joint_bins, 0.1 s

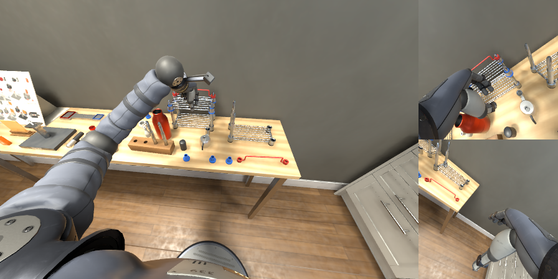R joints 104 110 -68 124 -78 85 -172, 330 -450 321, 0 0 -100, 99 14 0, 96, tips 15 -12 123, 21 106 124, 4 106 125, -13 107 122, -28 104 102. L joints 61 37 -40 108 38 -99 48, 600 203 241, 10 -2 -99, -99 -11 -10, 23, tips 15 -28 125, 24 -66 126, 6 -65 125, -10 -40 66, -21 -39 60. Torso joints 725. Camera 127 18 575, 66 16 -74, 24 -97 0

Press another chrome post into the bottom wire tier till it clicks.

128 128 128 128 128 128 128 255 128 128 128 128 128 128 128 128 128 128 128 128 128 128 128 123 139 134 135 128 121 135 61 128 128 128 128 128 128 128 128 128 128 128 128 128 128 128 128
